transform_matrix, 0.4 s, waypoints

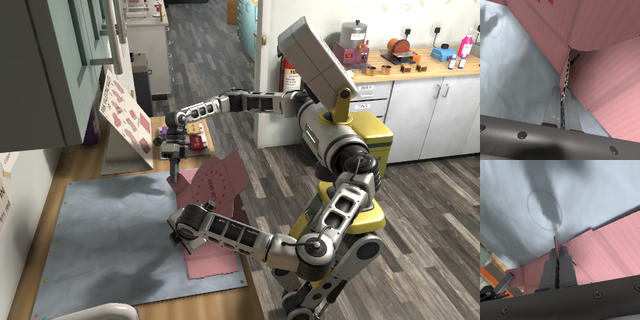R 546 -122 46, 13 56 -82, -45 -70 -55, 2. L 540 174 47, 15 -55 -82, -47 69 -55, 2. Base. Camera 537 993 842, -16 -82 -55, -98 19 1
right matrix: 0.886 -0.445 0.131 0.546 -0.436 -0.703 0.561 -0.122 -0.158 -0.554 -0.817 0.046; gripper: 0.002
left matrix: -0.869 -0.471 0.150 0.540 -0.468 0.688 -0.555 0.174 0.158 -0.552 -0.818 0.047; gripper: 0.002
base: 0.000 0.000 0.000

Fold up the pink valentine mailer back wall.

right matrix: 0.516 -0.857 0.009 0.552 -0.578 -0.341 0.741 -0.132 -0.632 -0.388 -0.671 0.038; gripper: 0.000
left matrix: -0.490 -0.871 0.029 0.546 -0.594 0.310 -0.742 0.183 0.637 -0.381 -0.670 0.039; gripper: 0.000
